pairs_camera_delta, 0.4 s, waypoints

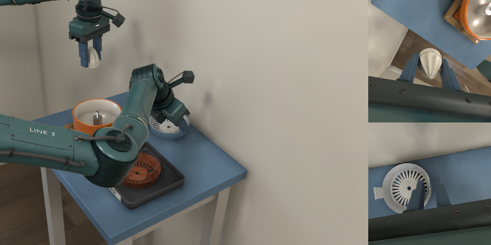R -9 5 1214, 36 50 79, 65 48 -60, 20. L -257 -175 1265, -9 82 57, -52 45 -72, 41. Base. Camera 755, 9 -81 -58

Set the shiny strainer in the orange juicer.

R: position x=+3 y=+5 z=+8 rotation rx=+0.0 ry=+0.0 rz=-0.1 | L: position x=+0 y=+0 z=+0 grip=-10 | base forward=+0 left=+0 turn_left=+0.0
